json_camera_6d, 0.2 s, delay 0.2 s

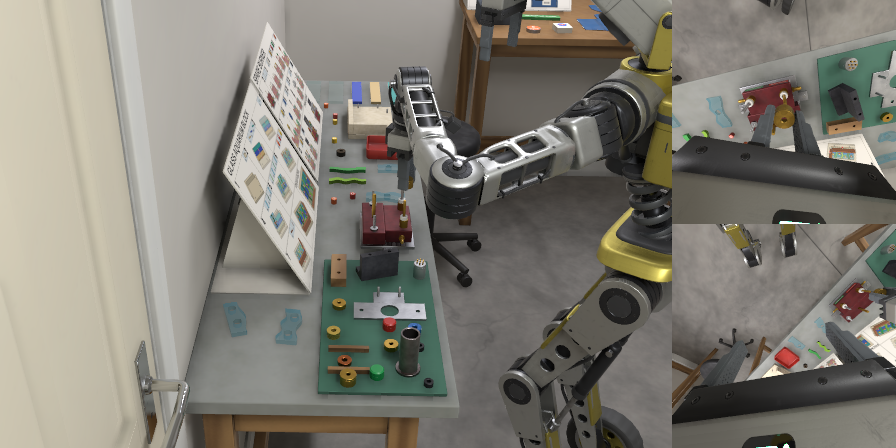R 343 -371 1617, -1 85 52, -62 40 -67, 110. L 143 -89 1563, -1 85 52, -45 46 -76, 26. Camera 889, 1 -85 -52
{"right": {"position": [0.343, -0.371, 1.617], "rotation": [0.783, 0.334, -0.525, -0.622, 0.402, -0.672], "gripper": 0.110}, "left": {"position": [0.143, -0.089, 1.563], "rotation": [0.893, 0.238, -0.381, -0.450, 0.462, -0.765], "gripper": 0.026}}

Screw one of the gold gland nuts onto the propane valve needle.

{"right": {"position": [0.343, -0.371, 1.617], "rotation": [0.782, 0.334, -0.526, -0.623, 0.402, -0.671], "gripper": 0.110}, "left": {"position": [0.143, -0.076, 1.571], "rotation": [0.893, 0.239, -0.382, -0.450, 0.462, -0.764], "gripper": 0.000}}
